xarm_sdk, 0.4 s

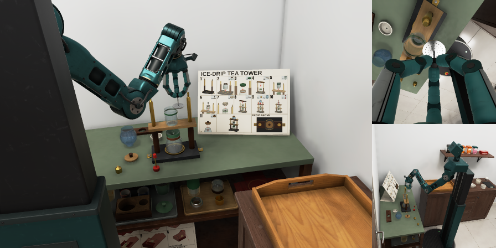R 433 -315 294, 0 0 -100, -100 -2 0, 8, tips 0 -12 152, 11 6 152, -11 6 152. Base. Camera -653 -285 743, 88 -4 -47, -9 -99 -7
arm.set_servo_cartesian([432.7, -314.8, 294.2, -179.9, -0.3, -88.7])
arm.set_gripper_position(45)
arm.move_thumb(0.0, -11.6, 151.6)
arm.move_index(10.9, 6.3, 151.8)
arm.move_middle(-10.9, 6.3, 151.6)
base.move(0.0, 0.0, 0.0)

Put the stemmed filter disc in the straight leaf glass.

arm.set_servo_cartesian([469.1, -284.3, 288.8, -179.9, 0.0, -88.7])
arm.set_gripper_position(0)
arm.move_thumb(0.0, -4.4, 147.8)
arm.move_index(1.2, 0.8, 146.1)
arm.move_middle(-1.3, 0.8, 145.9)
base.move(0.1, 0.0, 0.0)
